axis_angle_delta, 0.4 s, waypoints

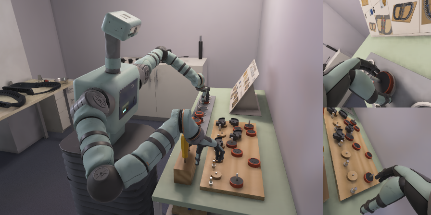R 470 -171 151, 0 0 -100, 87 50 0, 66, tips 13 1 106, 20 79 106, 5 80 105. L 357 666 38, 1 0 -100, -26 -96 0, 55, tips 12 -6 105, 20 -73 105, 5 -72 105. Base. Camera 540 -873 661, -28 87 -40, 96 29 -5

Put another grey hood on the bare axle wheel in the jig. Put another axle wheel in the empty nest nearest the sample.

right position: 0.5 0.3 -0.3; rotation: -0.15 0.13 0.98 0.7; gripper: 7.4; thumb: 0.0 -0.5 -0.1; index: 0.0 0.4 0.0; middle: 0.0 0.2 0.0
left position: 1.2 -1.3 4.8; rotation: -0.01 0.00 -1.00 4.9; gripper: 8.1; thumb: 0.0 1.3 0.0; index: 0.0 -1.2 0.0; middle: 0.0 -1.4 0.0
base: 0.0 0.0 0.0
